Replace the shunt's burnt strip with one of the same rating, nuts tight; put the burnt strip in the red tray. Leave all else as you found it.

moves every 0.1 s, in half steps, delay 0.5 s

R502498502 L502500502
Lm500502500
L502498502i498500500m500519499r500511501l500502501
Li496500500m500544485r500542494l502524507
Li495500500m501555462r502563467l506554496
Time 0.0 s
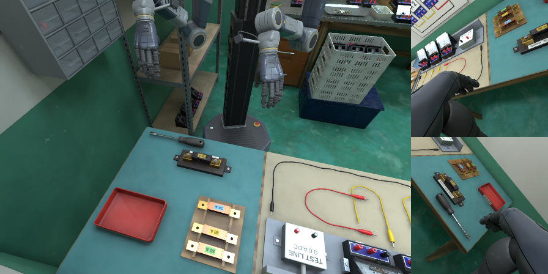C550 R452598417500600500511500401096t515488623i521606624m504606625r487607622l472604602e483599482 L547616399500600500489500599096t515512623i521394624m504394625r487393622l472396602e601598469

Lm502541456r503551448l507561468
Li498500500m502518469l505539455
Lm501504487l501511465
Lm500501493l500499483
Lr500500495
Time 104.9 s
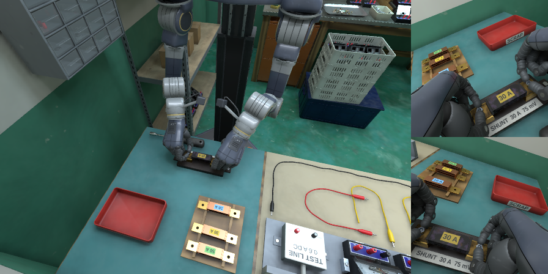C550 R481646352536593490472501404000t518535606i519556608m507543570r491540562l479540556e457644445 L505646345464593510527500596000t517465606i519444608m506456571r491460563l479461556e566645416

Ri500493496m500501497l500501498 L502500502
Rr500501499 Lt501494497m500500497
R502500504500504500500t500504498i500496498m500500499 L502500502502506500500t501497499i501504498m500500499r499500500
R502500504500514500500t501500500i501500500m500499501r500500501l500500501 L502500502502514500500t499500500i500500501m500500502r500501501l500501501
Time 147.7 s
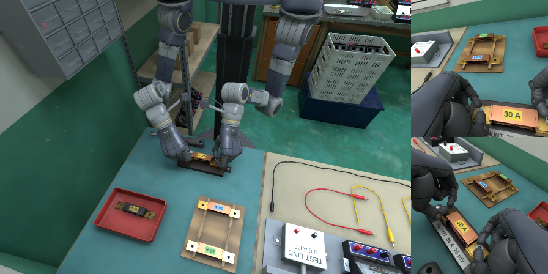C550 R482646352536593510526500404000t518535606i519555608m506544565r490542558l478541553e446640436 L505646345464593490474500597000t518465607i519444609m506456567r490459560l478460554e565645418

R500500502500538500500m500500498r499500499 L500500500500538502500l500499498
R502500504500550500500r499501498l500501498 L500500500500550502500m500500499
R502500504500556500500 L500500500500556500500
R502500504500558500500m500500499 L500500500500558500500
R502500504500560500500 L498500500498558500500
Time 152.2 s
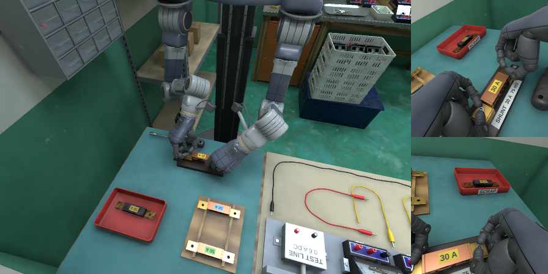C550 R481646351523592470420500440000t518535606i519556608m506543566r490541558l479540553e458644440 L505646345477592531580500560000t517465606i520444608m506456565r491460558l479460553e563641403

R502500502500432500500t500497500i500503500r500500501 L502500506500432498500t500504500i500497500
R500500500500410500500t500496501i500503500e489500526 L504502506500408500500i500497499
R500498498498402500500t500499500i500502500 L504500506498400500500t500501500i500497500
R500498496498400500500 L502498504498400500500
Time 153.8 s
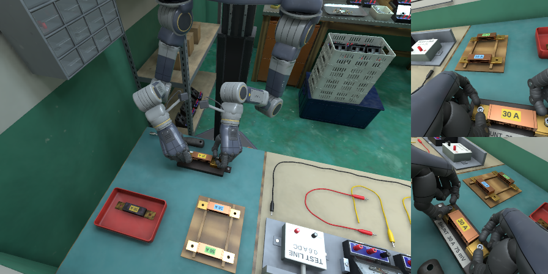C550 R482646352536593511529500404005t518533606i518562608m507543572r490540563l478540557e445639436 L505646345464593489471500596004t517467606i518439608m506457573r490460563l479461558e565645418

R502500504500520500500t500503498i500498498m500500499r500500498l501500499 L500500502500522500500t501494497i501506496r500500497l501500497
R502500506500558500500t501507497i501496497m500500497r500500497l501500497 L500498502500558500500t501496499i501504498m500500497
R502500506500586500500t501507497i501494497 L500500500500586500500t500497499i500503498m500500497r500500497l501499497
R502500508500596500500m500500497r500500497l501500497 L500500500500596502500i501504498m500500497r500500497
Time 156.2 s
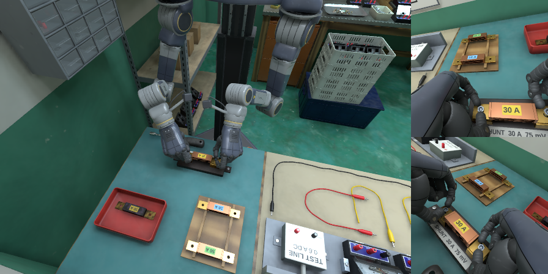C550 R482646352536593509524500403004t518533606i518560608m507544566r490540559l479540553e448641438 L505646345463593492477500597003t518467606i518440607m507457565r490459558l478460553e566645419

R502502500l501500502 Lr500500502l500500502
R502504500m500500501 L500502500
Lm499500501r500500502
Rl500500501 Lr500500502
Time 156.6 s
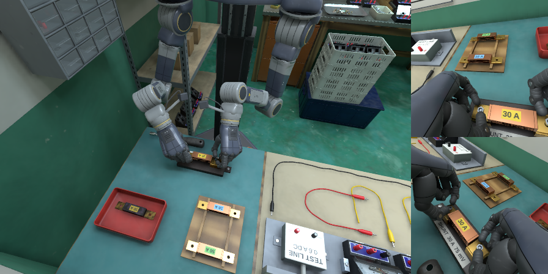C550 R482646352536593511529500404005t518533606i518561608m507544572r490540564l478540556e445640436 L505646345464593489471500596004t518467606i518439607m507457572r491460561l478460557e565645418

Lt500500501m500500501l501501501
Lr500500502
R500498502t500505500i501496500m499500501r500500501l500500501 Lt500496501i500504501
R500498502500502502500 L502498502500502500500t500496500
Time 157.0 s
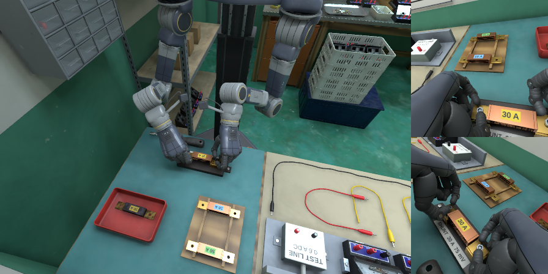C550 R482646352536593511529500404005t518533606i518561607m507544573r490540565l479539558e445640436 L505646345464593489471500596004t518467606i518439607m507456573r491460563l478460559e565645418

Ri501495500 Li500505500
R502498502500502500500t500498500i500495500m500500501 L502500502500502500500t500502500i501506500
hold
R502500500500502500500t500499499i500499499 L502500500500502500500t500500498i500502498m500500499
R500500502500518500500t501504498i501497498m500500498r500500498l500500499e506504512 L500500502500520500500t500495497i500503497m500500497r499500497l500500498
R500500506502558500500t501507497i501495497m500500497r500500497l501500497 L498500502500558500500t501492496i501505496l500500497
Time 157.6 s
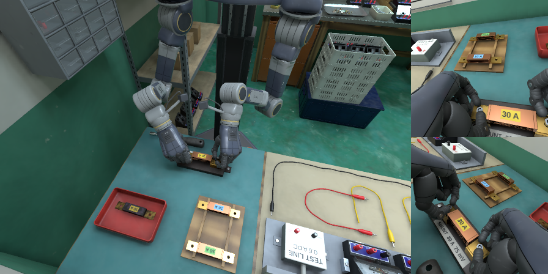C550 R482646352536593511529500404001t518535607i519559608m506543574r490540566l479539559e445640436 L505646345464593489471500596001t518465607i518441608m506456574r491460566l479461560e565645418

R500498506500590500500t501505498i501496498m500500497 L500498500500590500500m500500497r500500497l501500497
R502500506500602500500t500506498i501494497m500500497r500500497 L500498498500602502500t501492497i502508496m500500497r500500497l501499497
R504500508502604500500t500507497i501493496m500500497r500500497l500500498 L498498498500604502500i501508496m500500497r500500497
R504500506502604502500i501492496m500500497l500500498 L496498500498606500500m500500497r500500497l500500498
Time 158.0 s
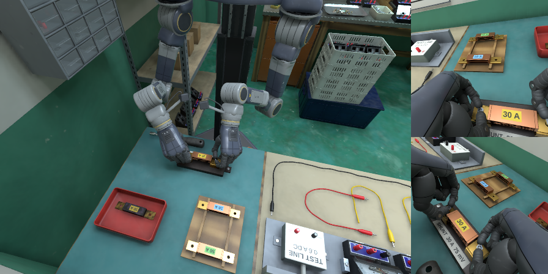C550 R482646352536593510527500404001t518533606i519556608m506543574r490540566l479539560e446640436 L505646345464593490473500596000t518466607i519445609m507456574r491460566l479461560e565645418

R504500506500588502500m500500497r500500497l500500498 L496498500498590502500m500500497r500500497l500500498
R502500504498548500500m500500497l500501498 L498498502498548502500
Rm500500497r500501497l500501498 L500498504498514500500m500500497r500499497l500499498
R502500502500502500500i502491495m500500497l500501498 Lt500494497i501506497m500500497l500499498
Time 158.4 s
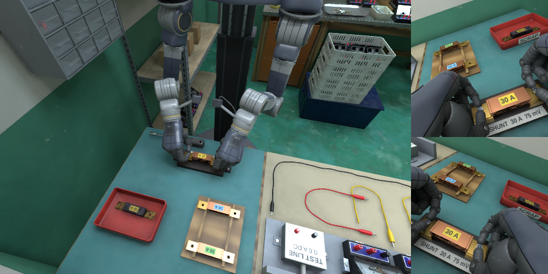C550 R481646352536593489469501405000t518535606i519556608m506543571r490540563l479539557e456644445 L505646345465593512531499595000t518464606i519444608m507456570r490460562l479461556e566645417

Rt500505498i501493496r500501498l500501498 Li501507496m500500497
Rt500503498i501494496m500501498 Lt500493496m500499498r500499499l500499499
Ri501495497 Lt500494496
R502500502500492502500t501501500i501498499m500501500 L500500504500492500500t500497499i501503499
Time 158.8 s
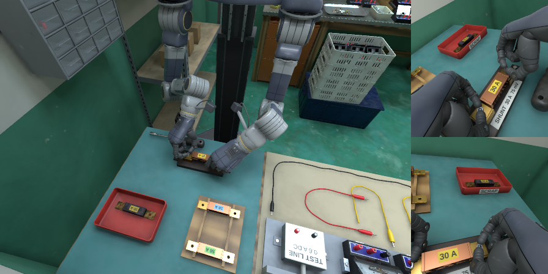C550 R481646352523593470421500439000t518535606i519556608m506543567r490540560l479540554e458643439 L505646345477593530580500561000t518465607i519444608m507456567r490460559l479460554e563641403

R502500502500480502500t501500500i500501500m500499501r500500501l500499501 L502500504500480500500t500501500i500499500m500501501r500501500l500501500
R502500502500452500500t500498500i500502500 L502500506500452500500t500502500i500498500
R500500500500420500500t500496502i500503500e497504536 L504500506502420500500t500504501i499496500
R498498498500406500500t500497500 L504500506500404500500t500504500
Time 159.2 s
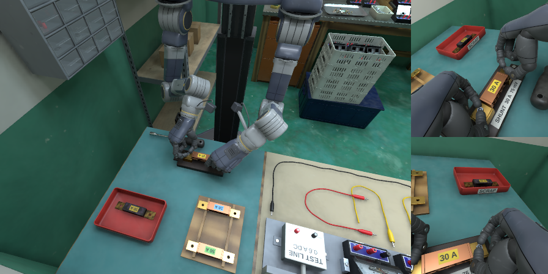C550 R481646351523593470420500440000t517535606i518556608m506544564r491541557l478541552e458643439 L505646345478593530580500560000t518465607i518444608m507456563r490459557l478459552e563641403

R498498498498402500500t500499500i500501500 L502500506500402498500t500501500
R500498496498400500500t500501499i500501500 L502498504500402500500
R500498494498404500500 L500498502498404500500
R498496496498436498500i499502500m500500504r500500502l501499502 L500498502498434500500i500499500m500500504r500501502l500500503
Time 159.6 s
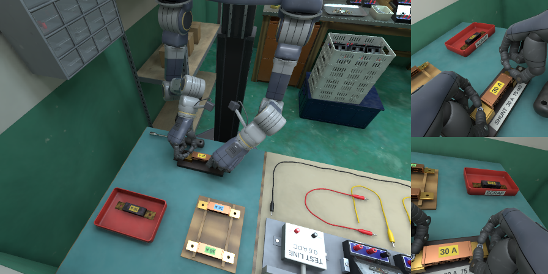C550 R481646352528593476433501426000t518535606i519558608m506544564r491541558l478541552e458644443 L505646345472593525567500574001t518465606i519443608m507456564r491459557l478459552e564643408

R498496500500474498500m500500506 L500498500498474500500m500500506r500499505l501501503
Rl501499502 L502498502500494500500m500500506r500499505
Rm500500503r499500503l500500502 Lm500500504r500500503l500500502
Rr500500502l500500502 Li500500499m500500504r500501504l500500502
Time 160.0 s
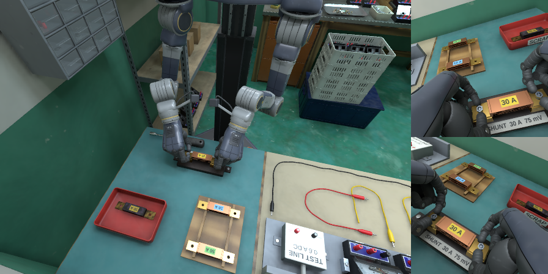C550 R482646352537593501501501400004t518533606i519560608m506543564r491541558l478540553e451642441 L505646346463593501500499600004t518468607i518440609m507456564r491460557l478460552e567645419

Rt499502500i500497499m500500504r500499506l500500505 Lt500497500i501504499m499500504r499500504l500500505
R500500502500502500500t500504501i501494500 Lt500495500i501506500
L502502500502502500500
R502500502500502502500t500498500i501495500 L502502500502504500500i500505500r500500501
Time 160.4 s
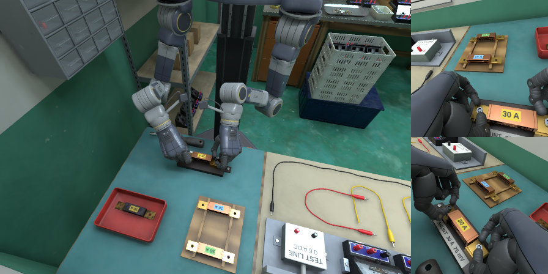C550 R482646352536593511530500405004t518533606i518562608m506543570r491541560l479539555e444639436 L505646345464593489470500596005t518467607i518439609m507456569r491459561l479461554e565645418

R502500502500502502500i500499499 Lt500502499i500502499
R502500502500502500500t500501498i500497498r500500499l500500499 L502500500500502498500t500499497i501504497m500500499r500500499l501500499
R502500502500506500500t500503498i500496497m500500498r500500497l500500497 L502500502500506498500t500495496i501506495m501500497r500500497l501500497
R500500504500536500500m500500497 L500500502500536500500t500493496i501507496
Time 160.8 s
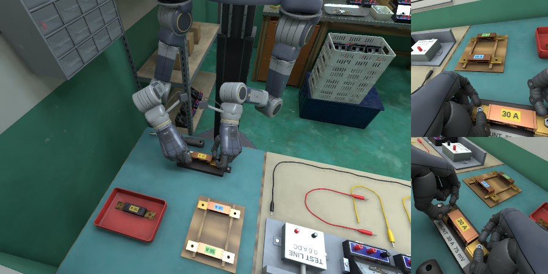C550 R482646352536593511529500404002t517535606i518559608m506543573r491540565l479539559e445639436 L505646345464593489471500596001t518465607i519442608m506457574r490460565l478461559e565645418

R500500506500572500500t501503499i501495498m500500497r500500497 L500500500500572502500t500492497m500500497r500500497l501500497
R502500506500592500500t500504499m500500497r500500497l501501498 L500500500500592502500m500500497r500500497l501500498
R502500506500598500500i501494497m500500497l501501498 L500500500498598500500m500500497l500500498
R504500506500600500500t500505498m500500497r499500497l500501498 L498500500498600500500i501508496m500500497r500500497l500500498
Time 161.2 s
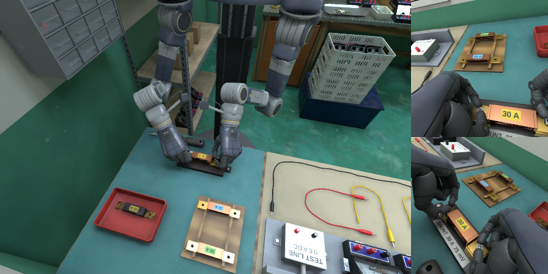C550 R482646352536593511528500404001t518534606i519556608m506543574r491540566l479539560e445640436 L505646345464593490473499596000t518465606i519444608m506457574r490460566l479461560e565645418

R504500506500596500500t501506498i501493496m500500497l500500498e499496470 L498500500500598500500
R502498504498566500500t501506497i502492495m500500497r500501497l500500498 L498500500500566502500m500500497r500499497l500499498
Rt501506497m500500497l500501498 L500498502
Rr500501498l500501498 L502498502498504500500t500493496m500500497r500499498l500499498
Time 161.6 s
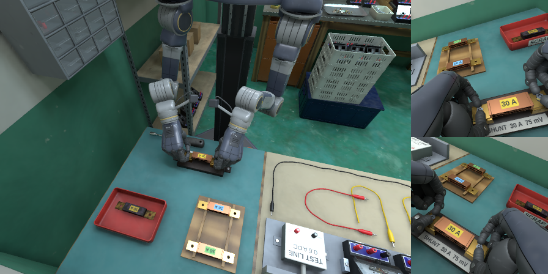C550 R481646352537593494482500402000t518535605i519556608m506543571r491540562l479540557e455644444 L505646345463593508518499598000t518465606i519444608m506456570r490460562l479460556e566645418

R502498502t501505498i501494497m500501498l500501498
Rt500502499i500496498r499501499 Li502508495m500499498r500499498l500499498
Rr500502499
Rr500501500
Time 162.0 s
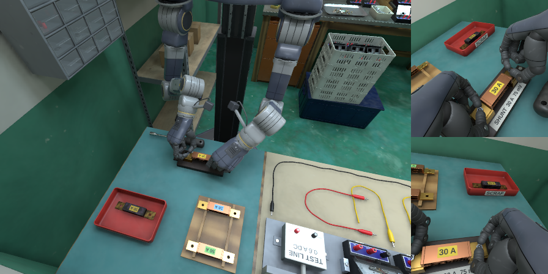C550 R481646351525593472426500433000t517535606i519556608m506543567r490540559l479540554e457644441 L505646345475593528575499567000t518465606i519444608m507456567r490460559l479460554e563642405

R502500502500498500500i500497498m500500501l500500501 L502500504500496500500t500494497i501507496r500499500
R502500502502474500500t500501500i500499500 L502500504500474500500t500498499i500503499
R502500502502446500500t500499500i500501500m500500499r500499500l501500500 L504500504500446500500t500501500i499500500r500500501
R502500500500422500500t500498500i500502500m500500499l500500499 L504500506500422500500t501502500i500498500r500501500
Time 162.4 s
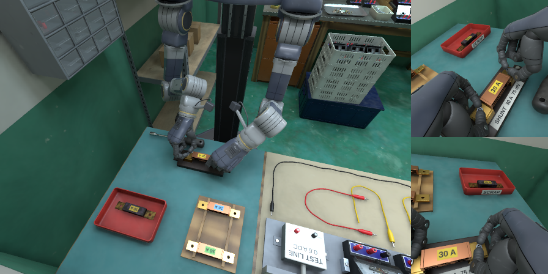C550 R481646352525593472425500434000t518535606i519556608m506544564r490541557l478542552e457644441 L505646345476593528576500565000t518465606i518444608m507456564r490459557l478459552e563642405

R502500498498406500500t500496500i500503500 L504502506500406500500t501504501i500496500
R500500498498400500500t500498500 L504500506500398500500t500502500
R498500496498400500500 L502498504500398500500
R498498496498416500500i500502499m500500503r500500502l500500501e430470449 L500498502498414500500i500499500m500500501r500500501l500500501
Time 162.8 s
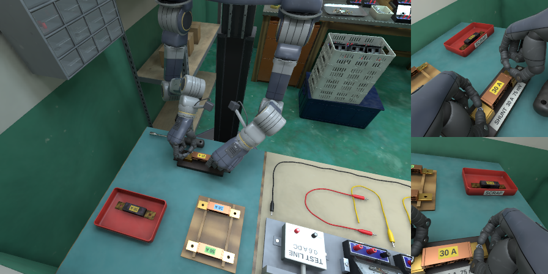C550 R481646352527593475430501428000t517535606i519556608m506544564r490542557l478542552e457644442 L505646345474593526570500571000t518464606i519444608m507455563r490458556l478458551e564643407

R498496498500454500500m500500506r500498503l501497503 L498498500498454500500i499499499m500501505r500501504l500501503
R500498502m500500506r500499505l501498505 L500498502m500500506l501503504
Rm500500506l500500504 L504496502500498500500m500500506l501502505
Rt500500501m500499504l500500503 Lm500500505r500500502
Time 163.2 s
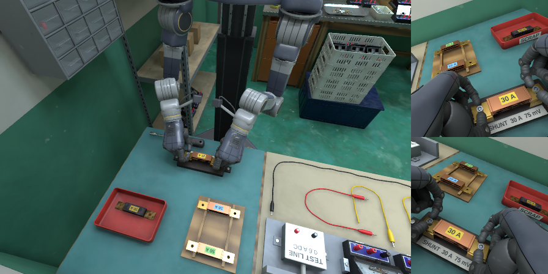C550 R482646352537593497490501400005t517532606i519559608m506544563r490541557l478542551e453643443 L505646346463593505510499599004t518467607i519440609m507455563r490458556l478458551e567645419

Rr500500502l501499502 L500500502m500500502r500500502l500500503
Rt500504500i500496500m500500503r500500504l501499503 Lt500495500i501505500m500500504r500500505l500500504
Rt500505500 L500500502500502500500
R502500502500502498500i500495500 L500500502500504500500i501505500
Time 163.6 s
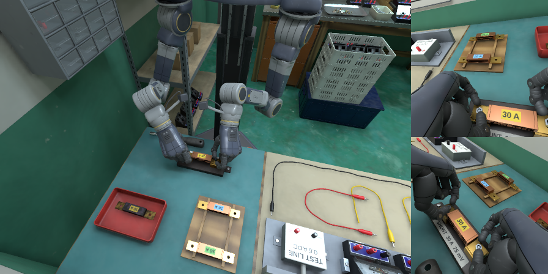C550 R481646352535593511529500404005t517533606i519561607m506544569r490540560l478539554e444639436 L505646345464593489471500596004t518467606i518439608m507456567r490459559l478460553e565645418

Rt500498500i500495500 Lt499503500i500505500
R502500500500502500500i500498500 L502500500500502500500t500501499i500502499
R502500500500502502500t501500499i501498499m500500499r500500499 Lt500497497i500504497m500500498r500500498l500500498
R500500504500518502500t501505497i501496497m500500497r500500497l500500498 L500500502500518500500t501493497i501506496m500500497r500500497l501500497
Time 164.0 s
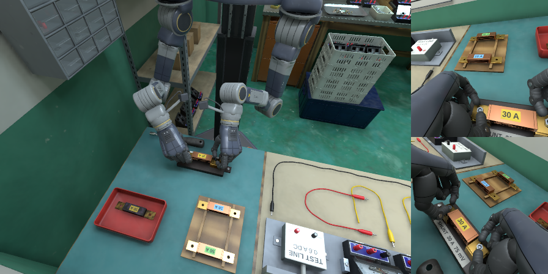C550 R481646352535593511529500404004t517533606i519561608m506543573r490540564l479539558e444639436 L505646345464593489471500596003t518466606i518440608m507456572r491460563l478461558e565645418

R500500506500554500500t501507496i501494496l501500497 L500500500500554500500m500500497
R500500506500584500500m500500497r500500497 L500500500500584500500t501493497i502508496m500500497r499500497l501499497
R502500506500596500500t500507497i501492496m500500497r500500497l501501497 L500500498500596500500m500500497r499500497
R502500506500598500500m500500497r500500497 L498500498498600500500m500500497l500500498
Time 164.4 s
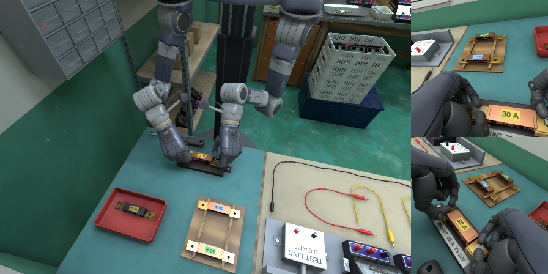C550 R482646352536593511528500404001t517534606i519556608m507544575r490540566l479539559e444639436 L505646345464593490473500596000t517466606i519444608m507456574r490459565l478461560e565645418

R502500506500598500500m500500497r500500497l500500498 L496500500498600502500m500500497r500499497l500500498
R502500506500584500500m500500497r500500497l500500498 L498498500500584502500
R502498504500546500500m500500497l500500498 L498498502500546500500m500500497r500499497l500499498
R502498504500514502500
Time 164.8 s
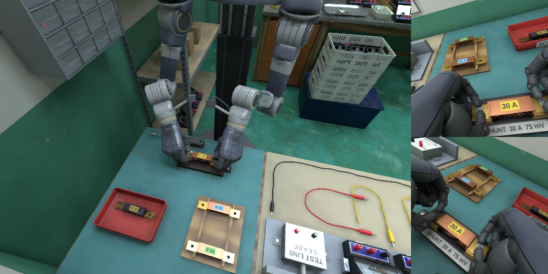C550 R481646352537593497491501400000t518535605i519557608m507544572r490540563l479539557e452643443 L505646345463593504509499600000t518465606i519444608m507456571r490460562l479461557e566645418

Rm500500497r499501498l500501498 Lt500492496i500507496m500500497r500499498l500499498
R500500502t501506498
R500500502500488500500t501503499i501495498m500500499r500500499 L502498504498490500500t500495498i500504498
R500500502500462500500t500501500i500499500m500500501r501499501l500499501 L504500504498462500500t501499500i501501500m500500501r500500501l500500501
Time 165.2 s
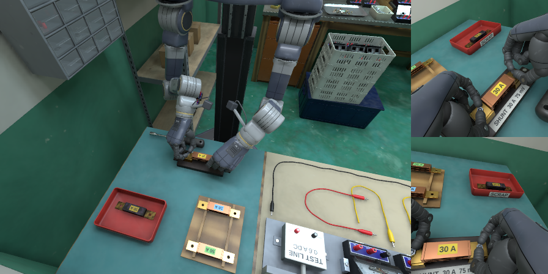C550 R481646351527593473429501430000t517536606i518557608m507544568r491540560l479540554e458644442 L505646345474593528572499570000t518465606i520444608m507456567r490459559l479460554e564642406

R500500502500434500500t500499500i500501500m500500502 L504500504500434500500t501502500i501499500r500501501
R502500500500414500500t499497501i499503500r500500501e485498517 L504502506502414500500t501504501i500498500
R502500498500402500500t500496502i500503500 L504502506500402500500t500504500i500497499
R500500496500400500500t500499500 L502500504500398500500t500501500
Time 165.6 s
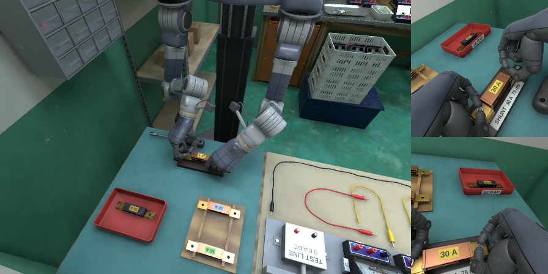C550 R481646351524593472424500435000t517536606i518556608m507544564r490540557l479541552e458644441 L505646345476593529576499565000t517465606i519444608m507456564r490458557l478459552e563642405

R500498496498400498500t500500499 L500498504500400500500
R500496496498430498500i500502500m500500503r500500502l501500502 L500496502498428500500i500499500m500500501
R498496498498470498500m500500505 Li499498500m500501505r500501503l500500502
Ri500501499m500500506r500501504l500501504 L502498502498494500500m500500506r500501506l501503503
